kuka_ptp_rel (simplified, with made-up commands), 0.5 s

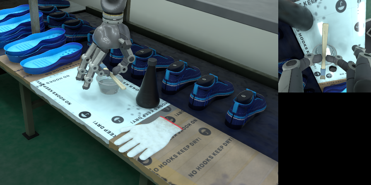R joints 50 61 -36 69 15 72 135, 304 -646 865, 0 0 -100, -45 89 0, 8, tips 0 -19 158, 30 95 177, 0 13 160, -30 95 177. Torso joints 754. Camera -562 -666 1325, 85 -8 -52, -4 -100 9

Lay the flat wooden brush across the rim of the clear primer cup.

PTP_REL {A1 0.52, A2 0.67, A3 0.62, A4 0.01, A5 0.88, A6 -0.99, A7 -0.66}
GRIP(0.0)
